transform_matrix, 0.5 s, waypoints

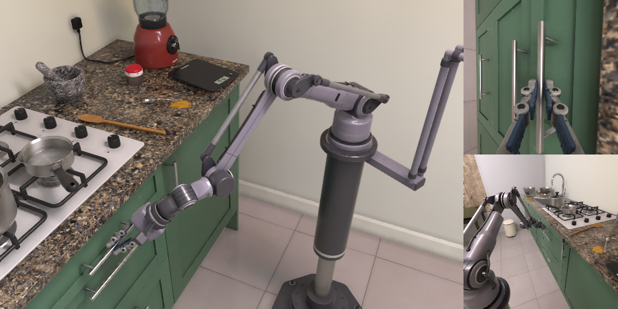R 717 -136 42, 63 -43 -65, 31 -62 72, 11. Camera 980 680 929, -49 -63 -60, -79 62 0
matrix: 0.710 0.313 0.631 0.717 0.656 -0.621 -0.429 -0.136 0.257 0.719 -0.646 0.042; gripper: 0.011

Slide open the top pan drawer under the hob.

matrix: 0.708 0.319 0.630 0.625 0.658 -0.623 -0.424 0.043 0.257 0.715 -0.651 0.044; gripper: 0.000
